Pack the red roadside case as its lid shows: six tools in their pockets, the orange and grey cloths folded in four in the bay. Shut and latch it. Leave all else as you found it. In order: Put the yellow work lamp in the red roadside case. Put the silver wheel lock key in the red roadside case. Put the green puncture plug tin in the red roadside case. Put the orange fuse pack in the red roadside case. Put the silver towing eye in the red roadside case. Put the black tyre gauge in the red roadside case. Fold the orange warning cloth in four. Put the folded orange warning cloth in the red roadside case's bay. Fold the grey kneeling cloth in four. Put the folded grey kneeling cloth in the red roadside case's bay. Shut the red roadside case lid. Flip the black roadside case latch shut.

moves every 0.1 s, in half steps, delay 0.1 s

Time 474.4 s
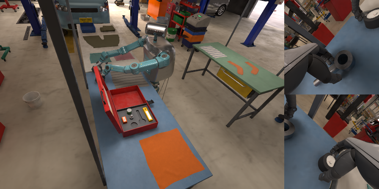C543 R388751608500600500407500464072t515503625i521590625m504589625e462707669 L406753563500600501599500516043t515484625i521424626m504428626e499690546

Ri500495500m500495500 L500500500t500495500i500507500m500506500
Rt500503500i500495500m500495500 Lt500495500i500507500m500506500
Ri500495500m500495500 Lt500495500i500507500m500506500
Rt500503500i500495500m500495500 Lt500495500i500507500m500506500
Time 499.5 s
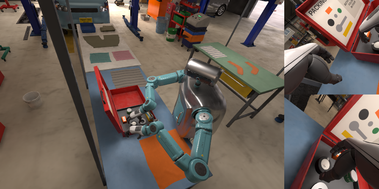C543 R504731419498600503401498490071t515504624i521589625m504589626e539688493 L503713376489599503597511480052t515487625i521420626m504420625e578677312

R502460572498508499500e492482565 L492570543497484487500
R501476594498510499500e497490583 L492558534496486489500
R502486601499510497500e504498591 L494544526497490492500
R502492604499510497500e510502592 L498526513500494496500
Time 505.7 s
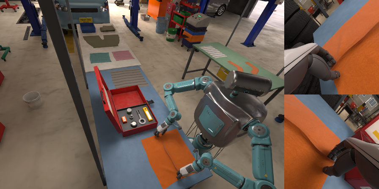C543 R558754405500600499407500462028t515522625i521564625m505566625e578701488 L588754331500600500593500537023t515475625i521437626m505436625e670697297

R499508502t500506500i500494500m500495500 Lt500495500m500505500
Rt500506500i500494500m500495500 Lt500496500i500504500m500505500
Rt500506500i500494500m500495500 Lt500496500i500506500m500505500
Rt500506500i500494500m500495500 Lt500494500m500505500
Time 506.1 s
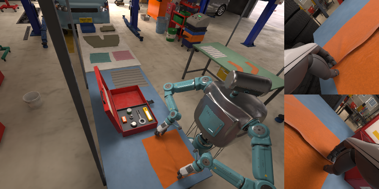C543 R558754405500600499407500462017t515527625i521558626m505561625e578701488 L588754331499600500593500537012t515469625i521442626m505442625e670697297

Rt500507500i500494500m500495500 Lt500494500i500506500m500505500
Rt500507500i500493499m500495500 Lt500493499i500503499m500505500
Rt500507499i500493498m500495499 Li500502499m500505500
Rt500508499m500494499 Lt500497499m500506500
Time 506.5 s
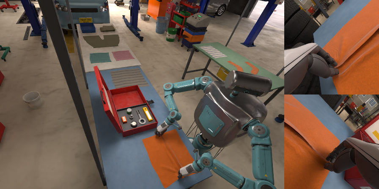C543 R558754405500600499407500462005t515533625i521552626m505555626e578701488 L588754331499600500593501538005t515467625i522446627m505447626e671697297

R497510501t500502499 L501510498t500491497i499506498m500503498
Ri500499500m500495500 Lt502476491i498516494m500507496
Rt500504499m499500500 Lt504463483i497524489m501510493
Rt502518494i498491496m500496497 Lt504461480i497525486m501512492
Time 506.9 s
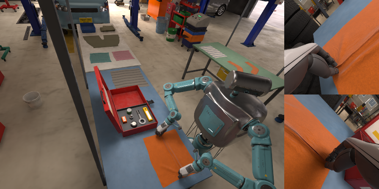C543 R558754405500600499407499462000t515535625i522549625m504550625e578701488 L588754331499600500593501537001t516465624i521449625m504449625e670697297

Rt503531487i497482491m500492495
Rt505539479i497475486m501488493 Lt503463480i497525486m499512493
hold
R499506502t505538480 L504508497
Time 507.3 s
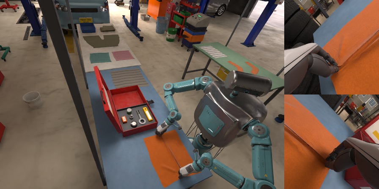C543 R558754405500600499407499462000t515537624i521549625m504549624e578701488 L588754331499600500593501537000t518462624i522449626m504454622e670697297

R499504502 L503506499
R499500502 L503502499
R498494504503500499500 L503498499
R499488502 L503492499
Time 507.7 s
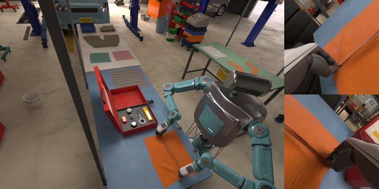C543 R558754405500600499407499462000t515538624i521550625m505549625e578701488 L588754331499600500593500537000t519462624i522449626m507454622e671697297

R499480502 L501484498
R500476500 L501476498m498507496e495482496
R499472502 L500470500
R500458500499500502500e491476500 L500458500
